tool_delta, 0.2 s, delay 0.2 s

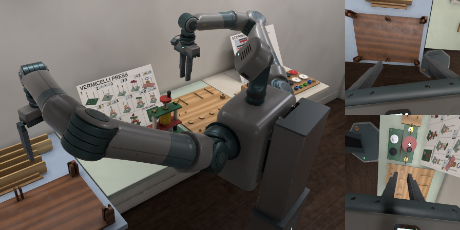R 79 769 1479, -1 100 0, -61 0 79, 30. L -382 738 906, 0 100 0, 64 0 77, 128. Base. Camera 1080, 1 56 83, 100 -3 0

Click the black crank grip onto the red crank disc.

R444492496500499500500 L500500500500500500500 B500500500
